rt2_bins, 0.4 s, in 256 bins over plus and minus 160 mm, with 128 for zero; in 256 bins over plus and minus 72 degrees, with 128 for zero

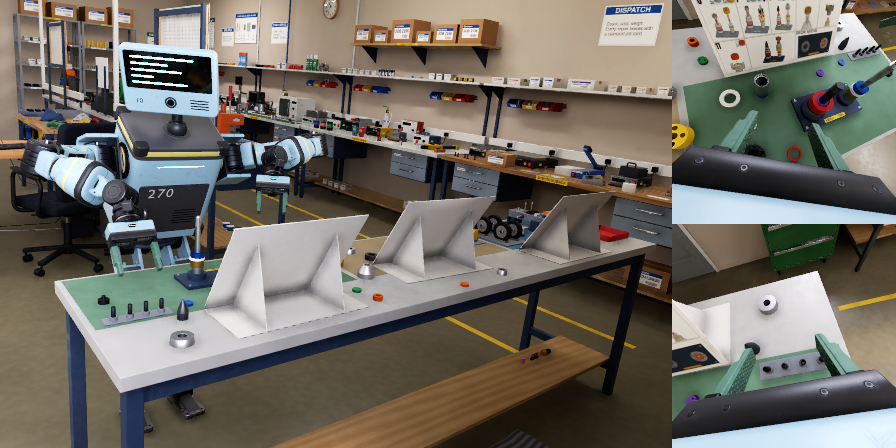R 738 -343 953, 69 0 -72, -1 -100 0, 84. L 526 161 1012, 58 -36 -73, -53 -85 0, 71. Base. Camera 2021 -787 1438, -75 61 -25, 61 78 9

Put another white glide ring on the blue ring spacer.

0 128 128 128 128 128 128 61 108 205 128 128 128 134 90 128 128 128
